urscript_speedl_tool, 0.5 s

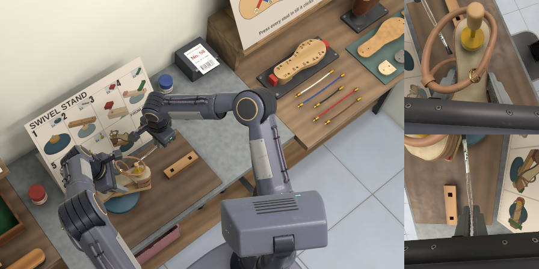R -72 1649 861, 1 100 -1, -71 1 71, 4. L -181 1664 735, 49 86 12, 23 0 -97, 52. Base. Camera 2590, 4 88 48, 100 -4 0

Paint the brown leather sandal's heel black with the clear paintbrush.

speedl(in_tool([-0.016, -0.037, 0.001, -0.02, 0.00, 0.00]), a=5) # right
rq_move(255) # right
speedl(in_tool([0.000, 0.000, 0.000, 0.00, 0.00, 0.00]), a=5) # left
rq_move(180) # left
set_base([0.000, 0.000, 0.000])
